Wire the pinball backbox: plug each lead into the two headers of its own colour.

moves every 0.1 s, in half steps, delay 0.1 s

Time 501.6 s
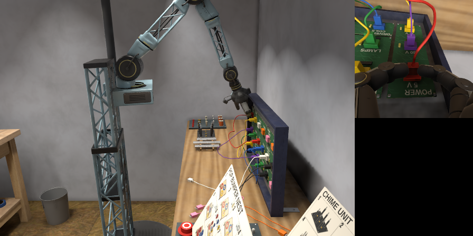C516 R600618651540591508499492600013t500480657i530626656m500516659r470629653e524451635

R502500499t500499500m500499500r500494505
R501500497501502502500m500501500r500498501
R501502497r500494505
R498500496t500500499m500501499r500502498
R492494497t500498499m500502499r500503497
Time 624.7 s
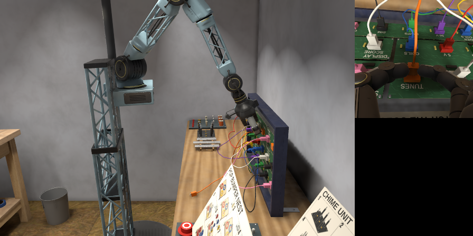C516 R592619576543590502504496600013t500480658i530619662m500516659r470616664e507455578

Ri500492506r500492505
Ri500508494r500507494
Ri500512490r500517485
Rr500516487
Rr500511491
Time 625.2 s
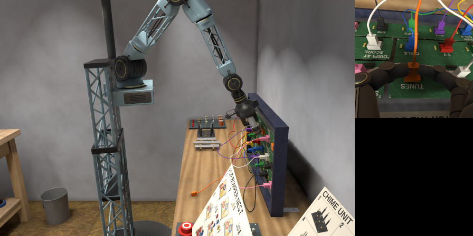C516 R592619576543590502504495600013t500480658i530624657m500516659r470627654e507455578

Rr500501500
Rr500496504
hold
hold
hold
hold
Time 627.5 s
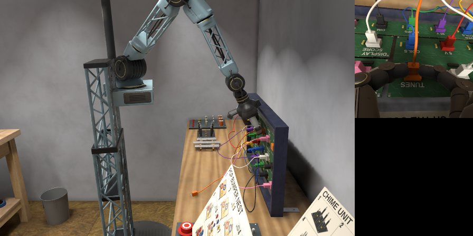C516 R594619576542590503503495600013t500480657i530626655m500517659r470627655e507456576

R511502500t500512493m500480489
R504500500t500500501m500499500
R503500501500500500500t500499500
R501500502m500500501
R498500501t500499500m500499500
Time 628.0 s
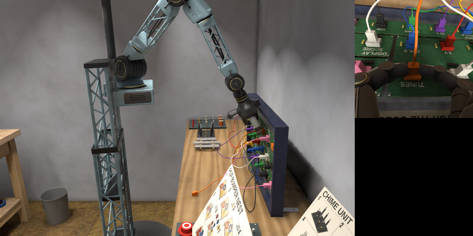C516 R594618576543590503503495600016t500479658i530626655m500518660r470627655e507456577

R492496501t500499499m500500499
R473486503t500495499m500504499
R452478501t500492500i500499501m500509499r500499501
R432474498t500494500m500508500
R416476496t500498500m500504500r500499501
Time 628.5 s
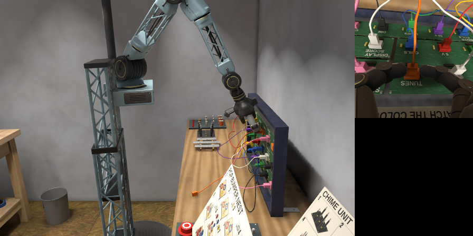C516 R587615576543590503503496600027t500473658i530626655m500523659r470626656e500450577

R403480495i500499501r500499501
R396486494501500502500
R397492492503506507500m500500501
R402498489505516513500t500500501
R418506487509530516500
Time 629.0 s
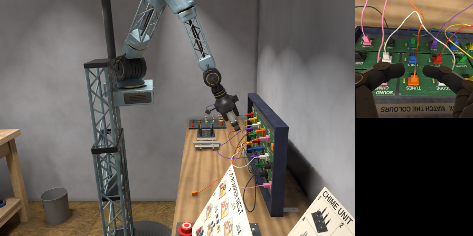C516 R563611575541591502506495600030t500472657i530625656m500526660r470625657e486442576

R432514483513544516500
R445520482515554515500
R448522479515560515500
R448522481513560514500
R448522479513560514500
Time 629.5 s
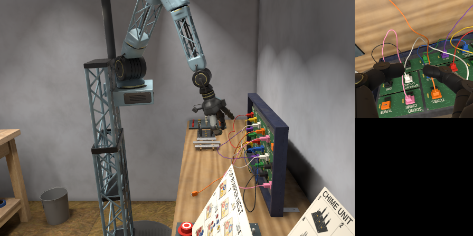C516 R546615570529596499548486586030t500472658i530625656m500526660r470625657e487441579

R450522480510560513500
R450522480508562514500
R448522481507562512500
R450524480505562513500
R452528479505562511500
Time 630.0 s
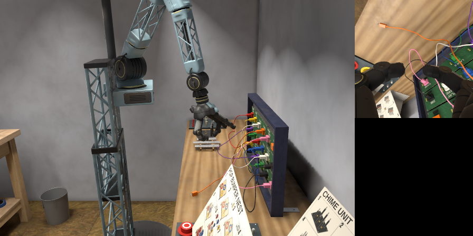C516 R532621565517598495587487547030t500472658i530625656m500526660r470625657e493442583

R460530482503560512500
R468538485500562511500
R478548490498562510500
R484556492498562510500
R487558490497560508500
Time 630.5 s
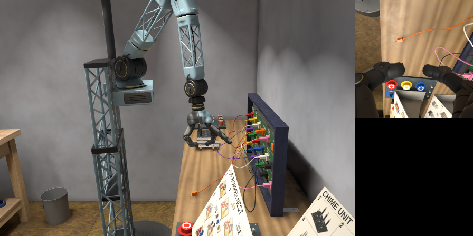C516 R523631561505599491600495494030t500472658i530625656m500526660r470625657e507450586

R487558490495560509500
R487558490492562508500
R488558492490562507500
R488558492490562507500
R488558492490560507500
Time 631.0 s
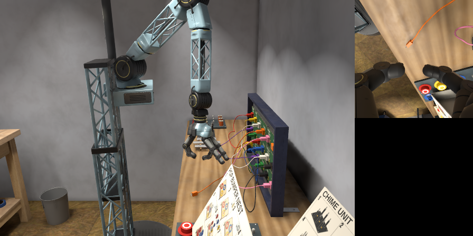C516 R519646558492599487581499442030t500472658i530625656m500526660r470625657e526466591

R487558490487558505500
R490564491485552506500
R494570492485544506500
R500584494489528509500e576610551
R504592494492514512500e573622556
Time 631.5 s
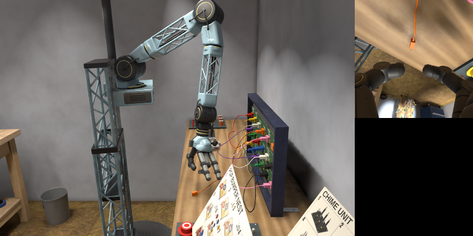C516 R517662555480596483547494412030t500472658i530625656m500526660r470625657e544488601

R507586495493504514500e566620568
R506568498494502511500e551604570
R503544501497500508500e530568546
R501524502e512532519
Re502508499
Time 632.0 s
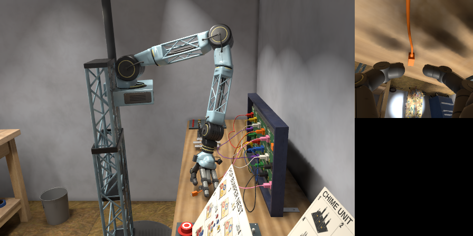C516 R517679555470593480543495410030t500472658i530625657m500526660r470625657e555510614

hold
R500498500
hold
hold
R496508500
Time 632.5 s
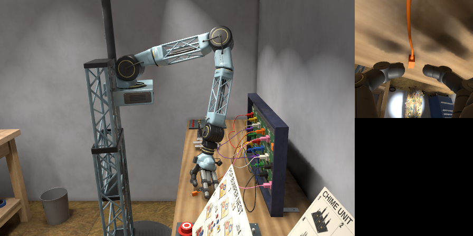C516 R517680555470593480544495410030t500472658i530625657m500526660r470625657e555510613

R490518498499498498500
R487528495
R489530494
R494526492
R500518489
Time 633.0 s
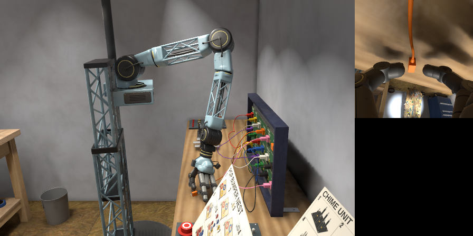C516 R515686554471593479544494410030t500472658i530625657m500526660r470625657e555514607

R505508487
R507500486
R510496483
R510496483
R507498486
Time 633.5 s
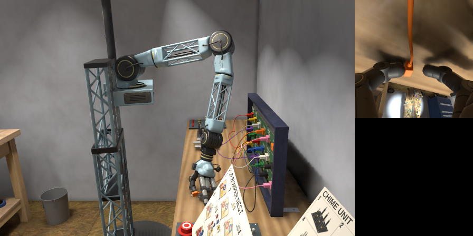C516 R516687550471593479544494411030t500472658i530625657m500526660r470625657e555516606

R504498490
hold
hold
hold
R499498498
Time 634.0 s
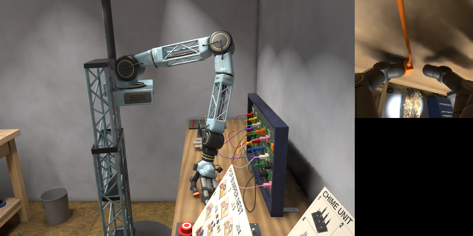C516 R517686548471593479544494411030t500472658i530625657m500526660r470625657e555516606

R497496497
R493492494
R491490493
R492490490
R495492487
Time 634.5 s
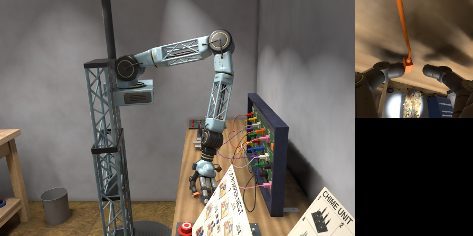C516 R515685547471593479544494410030t500472658i530625657m500526660r470625657e554514603

R498496486
R503498486
R505502485
R505504487
R503504488
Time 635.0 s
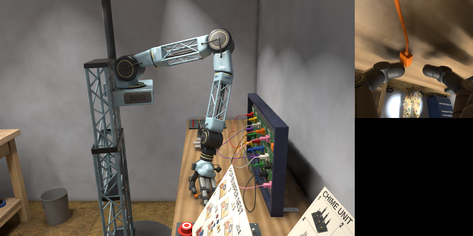C516 R515684543471593479544494411030t500472658i530625657m500526660r470625657e553514602

R503502492
hold
hold
hold
hold
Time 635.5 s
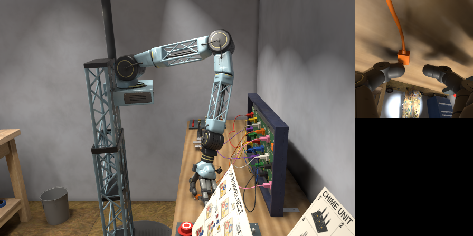C516 R516684542471593479544494411030t500472658i530625657m500526660r470625657e553515601

hold
hold
R503500501
R506502504500498500500
R510502509500496500500
R511502511498494501500
